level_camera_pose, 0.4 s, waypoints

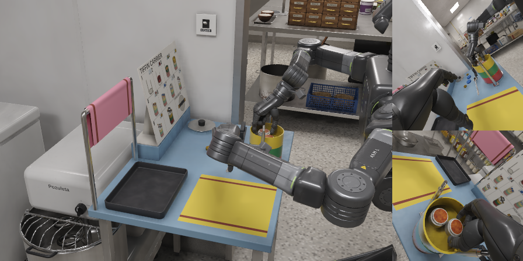R 245 691 1359, -1 100 -2, -98 -1 -19, 29, tips 15 16 125, 15 77 126, 6 43 74, -10 41 65, -21 40 58. L 104 614 1081, 6 86 50, -10 50 -86, 96, tips 15 12 123, 21 -106 124, 4 -106 125, -13 -107 122, -28 -104 102. Base. Camera 1642, 0 45 89, 100 0 0
R561673590499600498402499481029t500500500i500500500m500500500r500500500l500500500 L526653520506586550490550414096t500500500i500500500m500500500r500500500l500500500 B500500500

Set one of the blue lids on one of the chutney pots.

R559646591499600498402499482028t500501500i500499500r500499501l500500501
